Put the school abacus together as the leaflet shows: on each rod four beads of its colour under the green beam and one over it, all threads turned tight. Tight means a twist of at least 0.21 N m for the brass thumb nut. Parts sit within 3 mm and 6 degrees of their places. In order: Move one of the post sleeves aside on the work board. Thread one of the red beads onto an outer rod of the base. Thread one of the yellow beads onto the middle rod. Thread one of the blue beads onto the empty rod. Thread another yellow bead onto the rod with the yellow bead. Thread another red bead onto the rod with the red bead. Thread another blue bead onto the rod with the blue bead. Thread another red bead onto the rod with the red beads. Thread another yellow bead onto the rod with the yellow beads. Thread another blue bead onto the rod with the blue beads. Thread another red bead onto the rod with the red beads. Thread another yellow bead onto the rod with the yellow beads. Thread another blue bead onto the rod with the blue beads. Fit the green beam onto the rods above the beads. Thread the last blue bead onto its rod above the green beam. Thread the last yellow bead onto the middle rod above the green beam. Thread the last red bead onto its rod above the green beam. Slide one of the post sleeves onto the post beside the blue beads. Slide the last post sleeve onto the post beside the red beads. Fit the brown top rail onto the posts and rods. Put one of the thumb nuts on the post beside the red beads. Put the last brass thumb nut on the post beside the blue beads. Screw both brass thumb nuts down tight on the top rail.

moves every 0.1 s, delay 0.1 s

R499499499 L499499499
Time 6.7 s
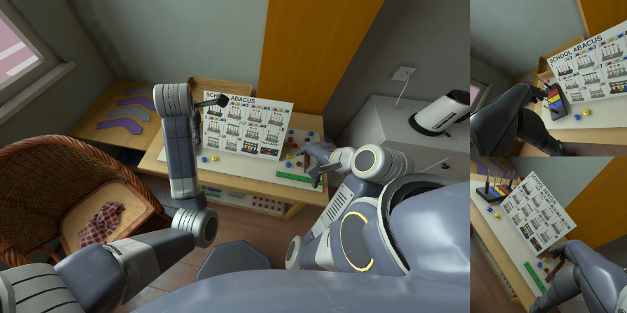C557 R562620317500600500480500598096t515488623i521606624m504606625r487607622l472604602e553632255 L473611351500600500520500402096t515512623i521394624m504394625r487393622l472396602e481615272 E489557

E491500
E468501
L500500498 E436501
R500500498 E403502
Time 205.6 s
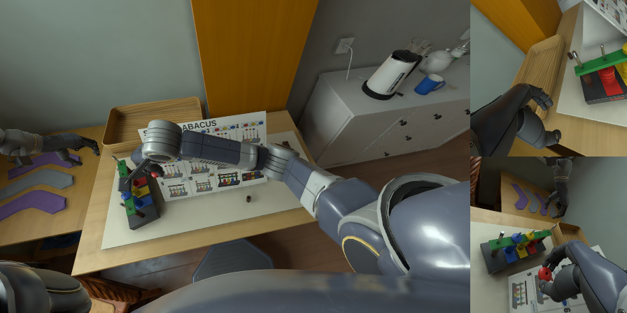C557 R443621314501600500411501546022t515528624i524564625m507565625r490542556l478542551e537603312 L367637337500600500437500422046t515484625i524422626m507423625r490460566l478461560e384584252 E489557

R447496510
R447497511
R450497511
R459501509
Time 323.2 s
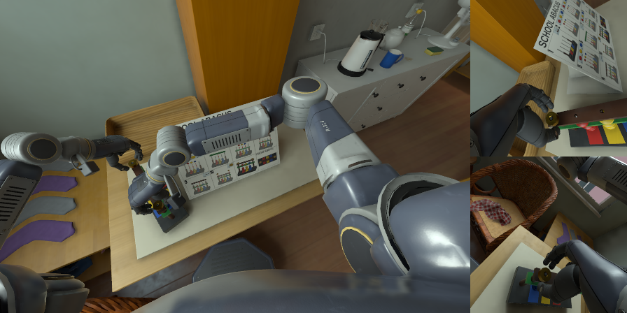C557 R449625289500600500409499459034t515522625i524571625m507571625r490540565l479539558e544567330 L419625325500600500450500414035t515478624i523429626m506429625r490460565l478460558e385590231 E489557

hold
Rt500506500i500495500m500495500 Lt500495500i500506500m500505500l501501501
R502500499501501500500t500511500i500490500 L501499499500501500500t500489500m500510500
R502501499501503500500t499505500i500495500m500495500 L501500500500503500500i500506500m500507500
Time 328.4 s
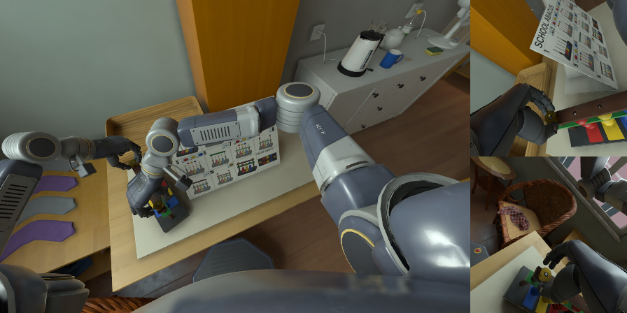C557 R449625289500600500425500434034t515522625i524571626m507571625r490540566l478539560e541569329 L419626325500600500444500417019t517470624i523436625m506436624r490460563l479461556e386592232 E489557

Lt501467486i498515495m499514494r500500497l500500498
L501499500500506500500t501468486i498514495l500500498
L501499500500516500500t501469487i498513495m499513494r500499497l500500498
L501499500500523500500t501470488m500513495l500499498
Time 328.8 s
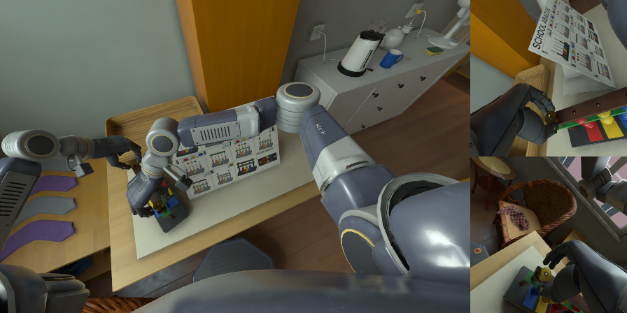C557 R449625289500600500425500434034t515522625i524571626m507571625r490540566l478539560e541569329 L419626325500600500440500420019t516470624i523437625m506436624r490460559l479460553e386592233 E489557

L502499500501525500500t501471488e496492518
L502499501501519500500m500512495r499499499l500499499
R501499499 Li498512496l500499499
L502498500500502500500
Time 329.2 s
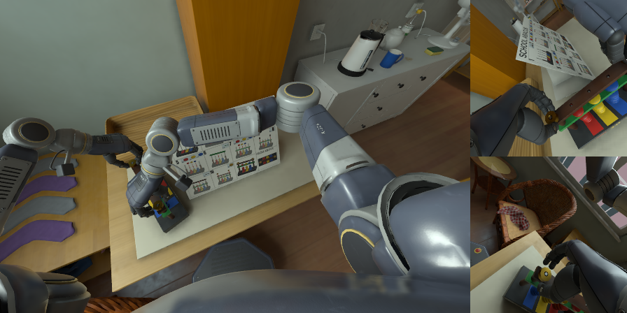C557 R449625289500600500425500434034t515522625i524571626m507571625r490540566l478539560e541569329 L419625325500600500418500443019t516470624i523437625m507436625r490459557l478459551e384589239 E489557

Lt500471488r500498499
hold
L502499500500506500500
L502499500500517500500
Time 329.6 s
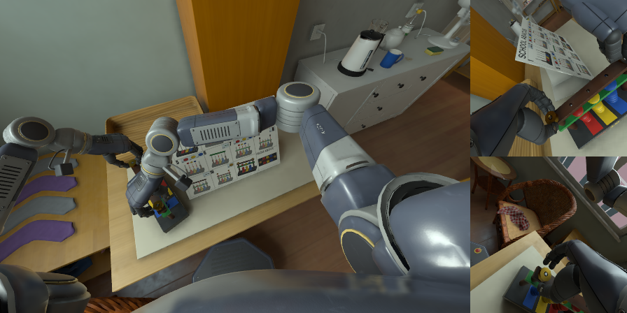C557 R449625289500600500425500434034t515522625i524571626m507571625r490540566l478539560e541569329 L419625325500600500417500445019t516470624i523437625m507436625r490457556l478458551e384589239 E489557

L502499501500523500500
L502499501500525500500
L502499501500519500500
hold
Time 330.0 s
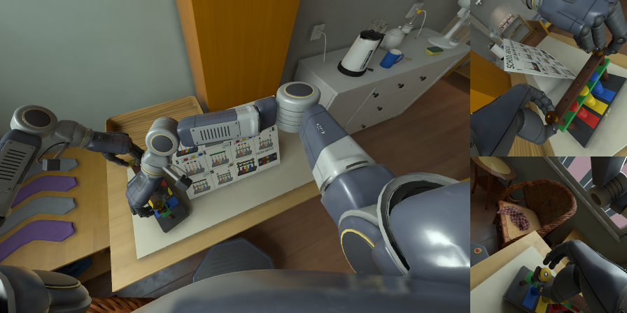C557 R449625289500600500425500434034t515522625i524571626m507571625r490540566l478539560e541569329 L419625325500600500403500476019t516470624i523437625m507436625r490457556l478458551e384587247 E489557

hold
L502499500500502500500e499496503
L502499500500511501500e500493511
L502499500500520501500
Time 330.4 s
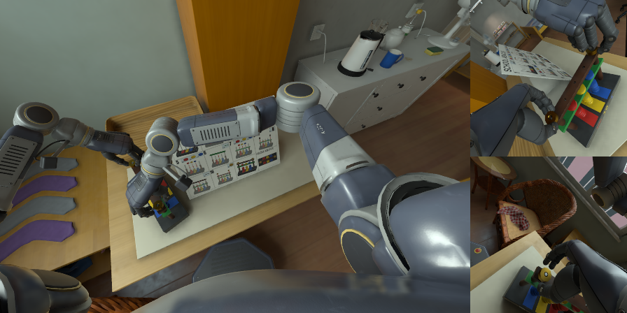C557 R449625289500600500425500434034t515522625i524571626m507571625r490540566l478539560e541569329 L419625325500600500401500483019t516470624i523436625m507435625r490457556l478458551e384586249 E489557

L502499501500524500500
L503499501500524500500
L503499500500515500500
hold
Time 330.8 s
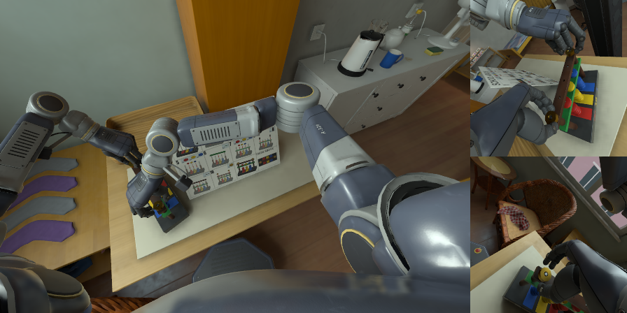C557 R449625289500600500425500434034t515522625i524571626m507571625r490540566l478539560e541569329 L419626325500600500401500516019t516470624i523436625m507436625r490457556l478458551e386583258 E489557

hold
L503498500500496501500t500478492i499510497m499510496e498497498
L503497500500490501500t500492498i500503499m500504499e497499492
L503497500500480500500t500501500i500499500m500499500
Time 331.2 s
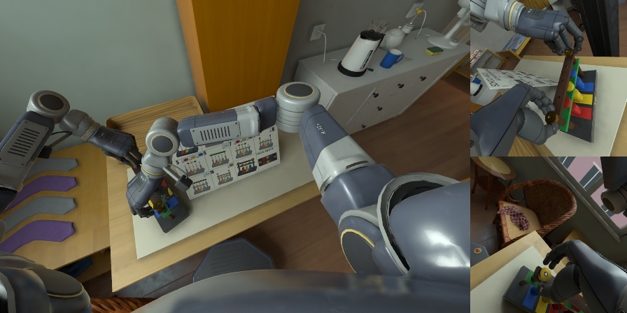C557 R449625289500600500425500434034t515522625i524571626m507571625r490540566l478539560e541569329 L419625325500600500401500514020t515470624i524436625m507435625r490457556l478458551e386582258 E489557

L502497500500470500500t500502500i499498500m500498500
L502498500500462500500t500502500i499496500m500497500e497512466
L501499499500458500500t501503500i500496500m500496500
L501499498500456500500t500505500i500495500m500496500r500502503l500501504e500511463
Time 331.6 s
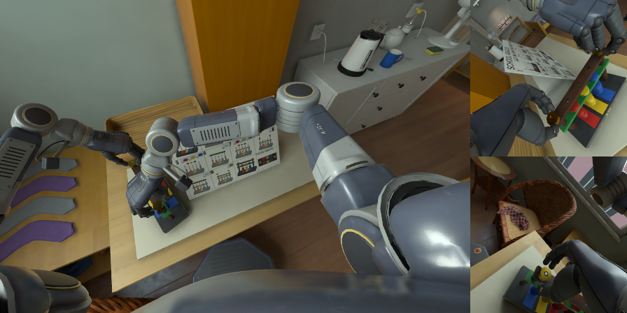C557 R449625289500600500425500434034t515522625i524571626m507571625r490540566l478539560e541569328 L419625325500600500406500467026t515474624i523433625m507433625r490457556l478458551e384586247 E489557

L502499499500456500500i501497500l500501503
L502499499500456500500t500502500r500502507l501502505
L501499499500457500500i500499500m500499500r500500504l500500503
L501499499501463500500i500499500r500500503l500500503e503503486
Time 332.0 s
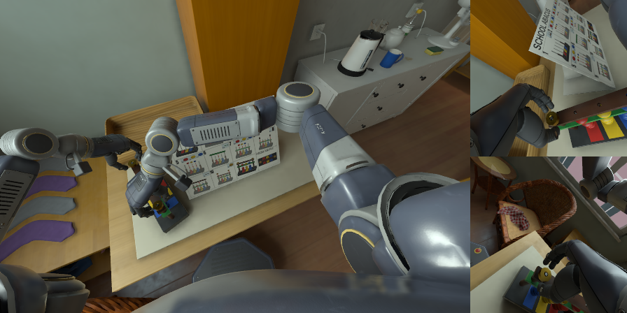C557 R449624289500600500425500434034t515522625i524571626m507571625r490540566l478539560e541569329 L419625325500600499446499416034t515478624i524430625m507429625r490459561l478460555e385590233 E489557

L502499500501471500500r500500502l500500502
L501499500500484500500r500500502
L501500499r500500502l501500501
Lr500500502l501500501
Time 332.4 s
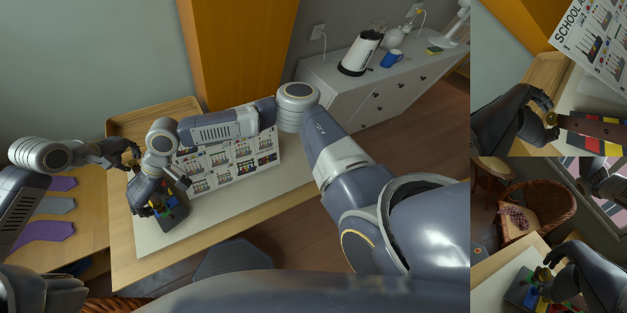C557 R449625289500600500425500434034t515522625i524571626m507571625r490540566l478539560e541569329 L419625325500600500479500402035t515478624i524429625m507429625r490459564l478460558e386592229 E489557

L501499499500500500500
L501499499t500496500i500503500m500504500r500501501l500501501
L502500499t500489500i500511500m500511500l500501501
L502501498t500492498i500503499m499503499
Lt500499500i500501500m500502500
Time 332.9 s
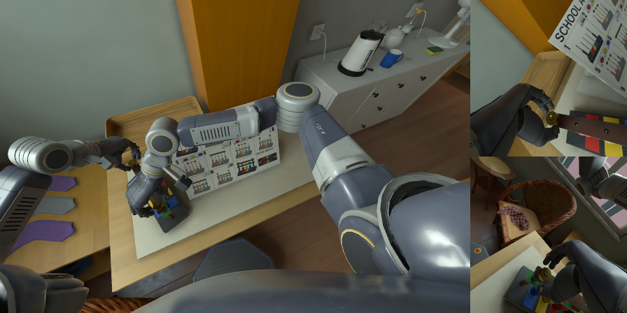C557 R449625289500600500425500434034t515522625i524571626m507571625r490540566l478539560e541569329 L419625325500600500479500402031t515476624i524430625m507431625r490460566l479461559e386592229 E489557

L501500499500502500500t500499499i500501500m500502499
L501500500500511500500t501485496i499509498m500510497r500500498l500499499
L501499499500520501500t502474492i498514496m499514495r500500497l501500497
L501499499500524501500t502479493i499509497m499511496r500500497l501499497
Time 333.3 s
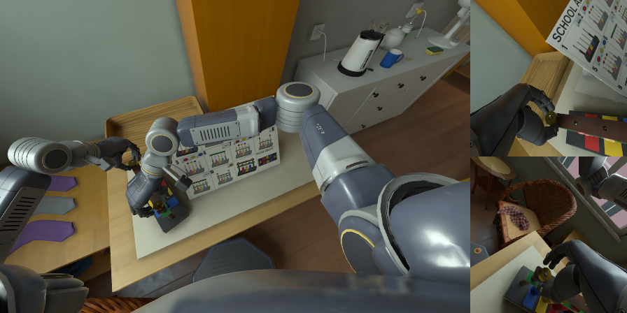C557 R449625289500600500425500434034t515522625i524571626m507571625r490540566l478539560e541569329 L419625325500600500472500404021t515472624i524436625m507435625r490460566l478461559e386592229 E489557

L501499499500523500500t501476492i498511497m499512495r500500497
L501499500500515499500t501477492r500500497l501499498
Lr500500497l500500498
Lt501475490i499511496m500512495r500500497l500500498
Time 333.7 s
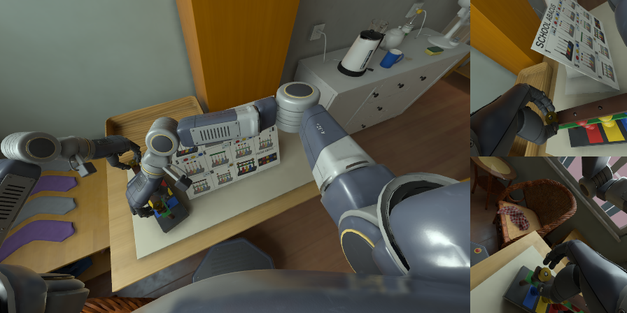C557 R449625289500600500425500434034t515522625i524571626m507571625r490540566l478539560e541569329 L419625325500600500445500416019t516471624i523437625m506436625r490460562l479460556e385590232 E489557

Lt500476492m500511496r500499497l500500498
L501499499500501501500t500477492i499510497l500499498
L501499499500510501500r500499498l500499498
L501499499500520500500t499478492l500499498e497494512
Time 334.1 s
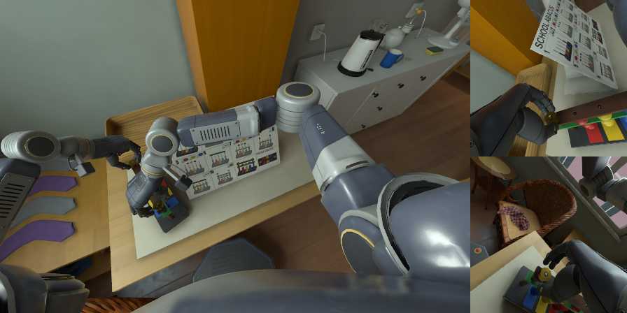C557 R449625289500600500425500434034t515522625i524571626m507571625r490540566l478539560e541569329 L419625325500600500443500418019t516471624i524438625m506436625r490460559l479460553e385590232 E489557

L501500500500525500500r500499498
L501499500500524500500t499479493i498509497m500511496l500499499
L502499500500515500500t500478492r499499499
Lt500475491i498511496m500513495r499498499
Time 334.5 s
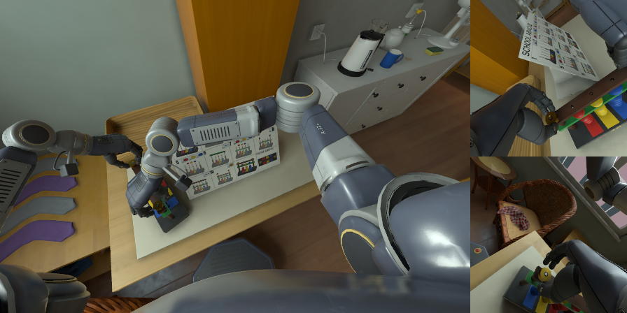C557 R449625289500600500425500434034t515522625i524571626m507571625r490540566l478539560e541569329 L419625325500600500422500438019t516471624i524437625m506436625r490458556l478459551e384588238 E489557

Lt500472489i499512495m499513494
Lt500471488i499513495m499514494r500499500
L501499500500501500500
L501499500500510500500t500470488
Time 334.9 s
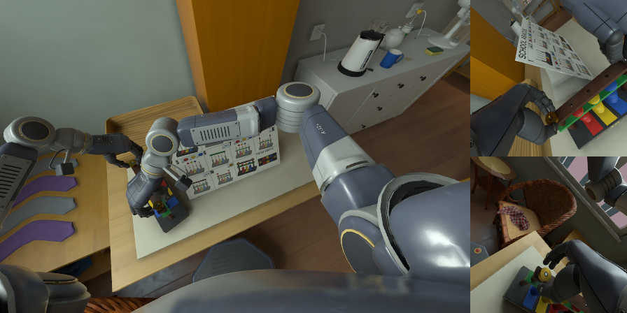C557 R449625289500600500425500434034t515522625i524571626m507571625r490540566l478539560e541569329 L419625325500600500417500445019t516471624i524438624m506436625r490457555l478458551e384588239 E489557

L502499499500520500500e499494518
L502499500500525500500
L502499500500524500500
L502499500500515500500t500472489i497512496
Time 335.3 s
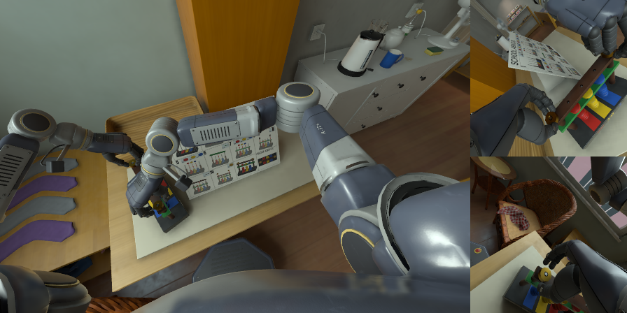C557 R449625289500600500425500434034t515522625i524571626m507571625r490540566l478539560e541569329 L419625325500600500406500467019t516471624i524438624m506436625r490457556l478458551e384586245 E489557

hold
hold
L502499500501510500500e500494510
L502499500501521500500
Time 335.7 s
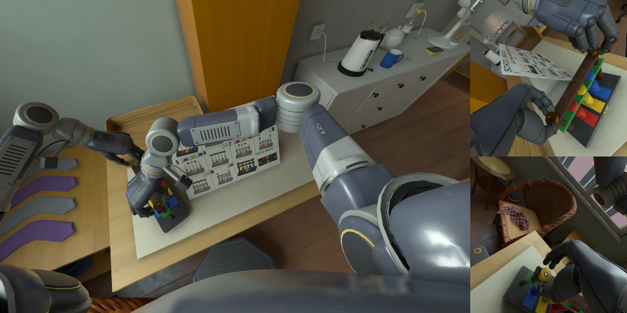C557 R449625289500600500425500434034t515522625i524571626m507571625r490540566l478539560e541569329 L419625325500600500402500480019t515471624i523438625m506436625r490457556l478458551e384585249 E489557

L502499500500525501500
L502499500500524500500
L502499500500515500500t499473490i499512496m500513495
hold
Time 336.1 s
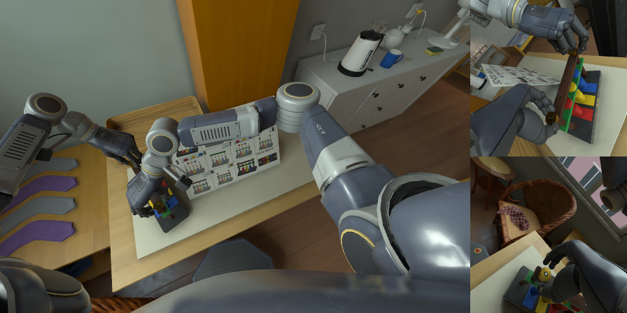C557 R449625289500600500425500434034t515522625i524571626m507571625r490540566l478539560e541569329 L419625325500600500401500513019t516471624i523437625m506436625r490457556l478458551e385582257 E489557

hold
L502498500500496500500t498479493i498509497m499509496
L502498500500490500500t499493498i499503499m500503499e497499493
L502498499500480501500t500501500i500499500m500499500
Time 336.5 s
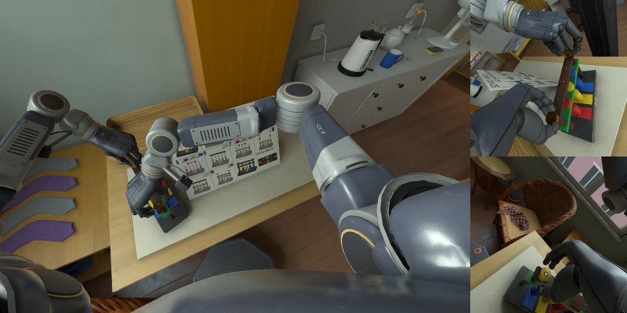C557 R449625289500600500425500434034t515522625i524571626m507571625r490540566l478539560e541569329 L419625325500600500401500516019t517471624i524437625m507436625r490457556l478458551e385582258 E489557

L502498499500470501500t500502500i500498500m500498500
L502498499500462500500t501503500i500497500m500497500
L501499499500458500500t501503500i500496500m500496500e498511463
L501499499500456500500t501504500i500494500m500495500r500502504l501502503
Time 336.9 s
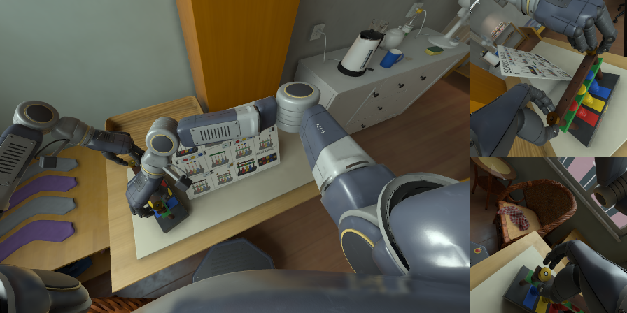C557 R449625289500600500425500434034t515522625i524571626m507571625r490540566l478539560e541569328 L419625325499600500403500474025t515475624i524435625m506434625r490457556l478458551e384585247 E489557

L501499499500456500500t499503500r500501503l500501503
L501499499500456500500r500502507l501502505e502505472
L502500499500457500500t499500500r500500504l500501503
L502499499501463500500r500500504
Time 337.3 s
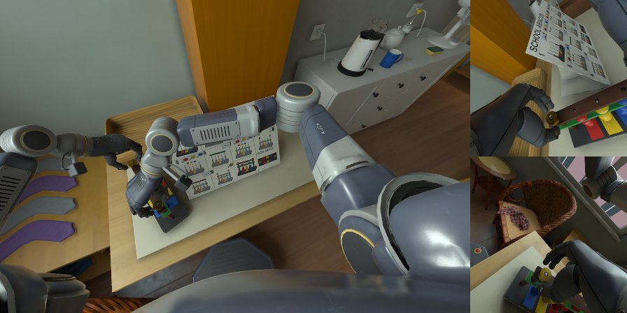C557 R449625289500600500425500434034t515522625i524571626m507571625r490540566l478539560e541569329 L419625325499600499440499420034t516478624i524429625m506429625r490459560l478460554e384588233 E489557

L502498499501472500500r500500502l500500502
L501499500500484500500r500500502
Lr500500502
L501500499500499500500l500500502
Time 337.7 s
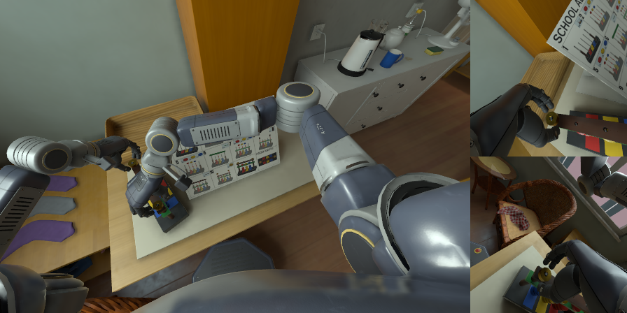C557 R449625289500600500425500434034t515522625i524571626m507571625r490540566l478539560e541569329 L419624325500600500478500402034t515478624i524429625m506429625r490459564l478460557e385590229 E489557

Lr500501501
Lt500496500i500503500m500504500r500501501l501501501
L501500499t500489500i500510500m500510500
L501501499t500491499i500503500m500504499r500500499
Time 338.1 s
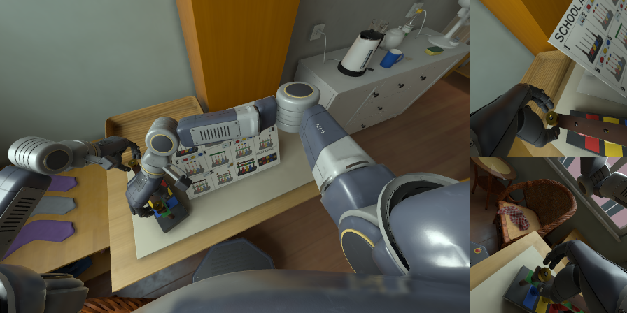C557 R449625289500600500425500434034t515522625i524571626m507571625r490540566l478539560e541569329 L419625325500600500479500402032t515477624i524430625m506430625r490460566l478461559e385590229 E489557

Lt500499500i500501500m500503500r499500500e499497501
L501500499500502500500t500494498i499503499m500505498
L501500499500511500500t502480494i499510498m499512496r500500498l500499498
L501500499500520500500t503469488i498515495m499516493r501500497l501500497
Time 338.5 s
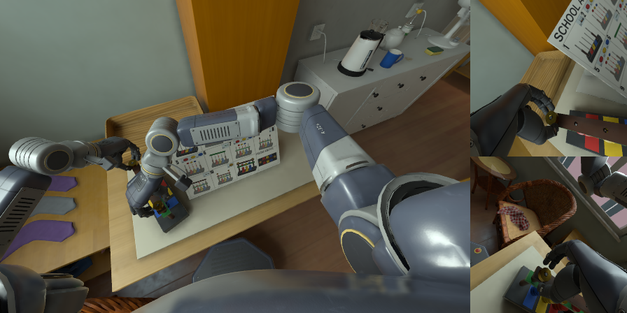C557 R449625289500600500425500434034t515522625i524571626m507571625r490540566l478539560e541569329 L419625325500600500478500402023t515472624i524434625m507434626r490460566l479461559e385589229 E489557

L502499499500524500500t502475491i498511496m499513494l501500497
L502499499500524500500i498511496m500512495r500500497l501499497
L502499499500515500500t500472489i498513496m500514494r500500497l501500498
Lt499469487i498516495m500515494r500500497l500500498
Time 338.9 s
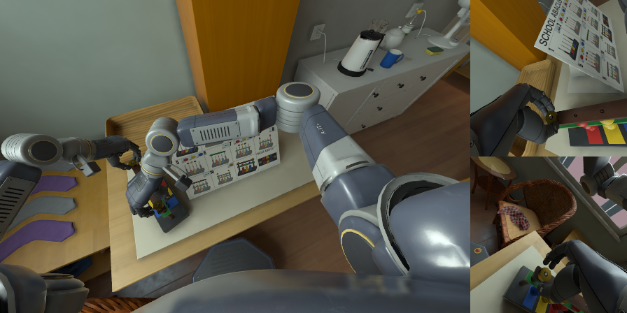C557 R449625289500600500425500434034t515522625i524571626m507571625r490540566l478539560e541569329 L419625325500600500448500415019t518470624i523436625m505437625r490460562l479461556e384588231 E489557

L503499499500501500500t498467485i498517494m500516493r500500497l500500498
Ll500500498
L502499499500502500500t498469486i498515494m500515493r500499497l500499498
L502499499500509500500t497470487i498515495m500514494
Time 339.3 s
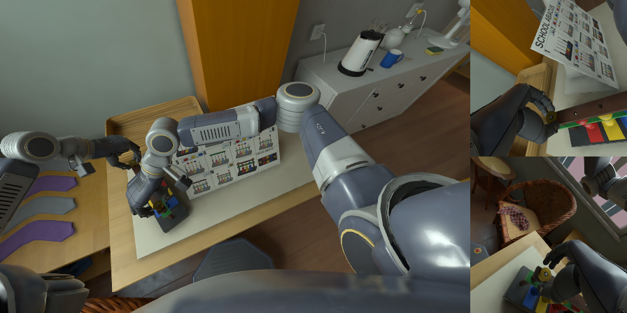C557 R449625289500600500425500434034t515522625i524571626m507571625r490540566l478539560e541569329 L419625325500600500444500417018t518470624i523436625m505437625r491460559l479460553e384588231 E489557

L503499499500515500500t497471488i498514495
L503499499500511500500t496472488r499499499l500499499e498496508
L503499499500505500500t496473489m501513494
Li499513496m501512495r499499499l500499499
